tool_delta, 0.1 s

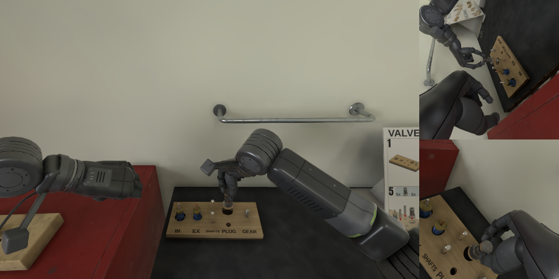R 45 400 414, 0 100 0, -32 0 95, 16, tips 15 30 124, 24 61 126, 6 61 125, -10 43 56, -22 41 51. L -200 335 339, -4 82 57, -100 0 -6, 9, tips 15 -30 124, 15 -64 126, 7 -44 74, -10 -40 66, -21 -39 60. Base. Head 9 20. Camera 502, -1 48 88, 100 2 0

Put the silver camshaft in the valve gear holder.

R500499505500499500485t501514496i499492497m500494497r500500500l500500500 L500500500500500500499t500500500i500500499m500500500r500500500l500500500
